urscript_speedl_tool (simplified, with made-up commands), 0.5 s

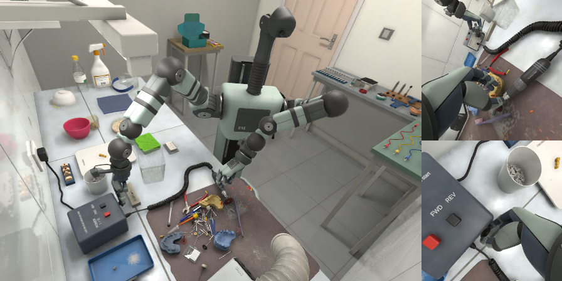R -236 681 471, 29 75 -60, -48 66 59, 10, tips 11 24 104, 13 55 105, 5 38 53, -9 35 48. L 132 661 569, 5 99 -11, 90 0 43, 24, tips 12 -21 105, 20 -58 105, 5 -58 105, -8 -34 55. Base. Camera 728, 7 62 78, 99 -11 0

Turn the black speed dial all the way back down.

right: speedl(in_tool([-0.001, -0.004, 0.001, -0.70, -0.01, -0.10]), a=5)
right: rq_move(255)
right: set_thumb([0.000, 0.000, 0.000])
right: set_index([0.000, 0.000, 0.000])
right: set_middle([0.000, 0.000, 0.000])
right: set_ring([0.000, 0.000, 0.000])
left: speedl(in_tool([-0.001, 0.000, 0.000, 0.00, 0.00, 0.00]), a=5)
left: rq_move(179)
left: set_thumb([0.000, 0.000, 0.000])
left: set_index([0.000, 0.000, 0.000])
left: set_middle([0.000, 0.000, 0.000])
left: set_ring([0.000, 0.000, 0.000])
set_base([0.000, 0.000, 0.000])
